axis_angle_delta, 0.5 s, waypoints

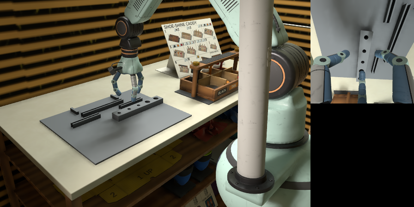R 490 28 101, 3 -1 -100, 92 -40 3, 70, tips 0 -43 147, 37 22 147, -37 21 147. Base. Camera -281 665 527, 64 -64 -43, -70 -71 2

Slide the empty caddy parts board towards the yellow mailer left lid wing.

position: 1.9 3.0 -4.2; rotation: 0.01 -0.02 1.00 24.4; gripper: 7.0; thumb: 0.0 0.0 0.0; index: 0.0 0.0 0.0; middle: 0.0 0.0 0.0
base: 0.0 0.0 0.0
